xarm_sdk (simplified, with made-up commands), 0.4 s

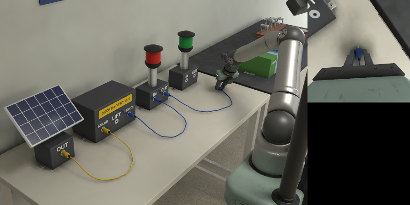R 506 -477 17, 39 -23 -89, -51 -86 0, 28. Camera -276 1196 900, 51 -71 -48, -80 -60 3
arm.set_servo_cartesian([506.3, -476.9, 17.2, -179.9, -27.0, -30.5])
arm.set_gripper_position(217)

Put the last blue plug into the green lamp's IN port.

arm.set_servo_cartesian([506.0, -476.9, 17.5, -179.9, -27.1, -30.5])
arm.set_gripper_position(0)
